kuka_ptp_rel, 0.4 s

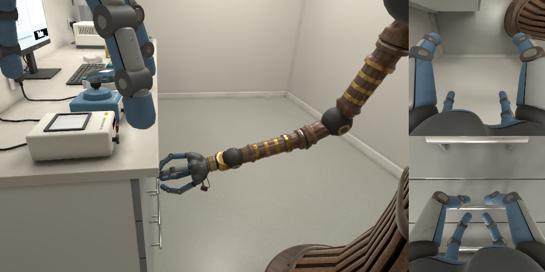R joints 25 16 -73 69 -19 4 -11, 702 192 39, 68 69 -22, -39 61 69, 48, tips 0 -35 179, 36 0 179, 0 33 179, -32 0 179. L joints 1 106 78 115 -109 -93 -28, 353 671 568, 0 0 -100, 0 -100 0, 195, tips 0 110 179, 110 0 179, 0 -110 179, -110 0 179. Torso joints 322. Camera 94 798 640, 51 -74 -45, -81 -58 3

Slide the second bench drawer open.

R: PTP_REL {A1 -11.08, A2 0.81, A3 11.20, A4 -4.49, A5 1.27, A6 1.39, A7 -1.95}
R: GRIP(32.4)
R: SET_thumb({thumb_x 0.0, thumb_y 6.2, thumb_z 0.0})
R: SET_index({index_x -6.7, index_y 0.0, index_z -0.9})
R: SET_middle({middle_x 0.0, middle_y -6.7, middle_z -0.8})
R: SET_ring({ring_x 6.7, ring_y 0.0, ring_z -0.8})
